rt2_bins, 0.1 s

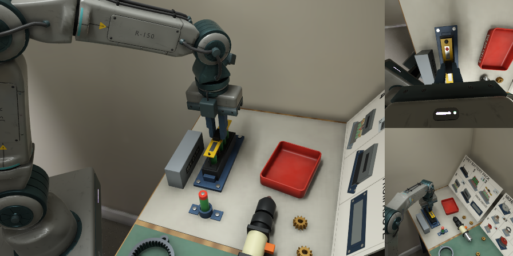R 515 18 93, 0 0 -100, 81 -58 0, 15. Camera 385 -562 604, 10 77 -63, 97 -23 -13

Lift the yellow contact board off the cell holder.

0 128 128 134 128 128 128 231
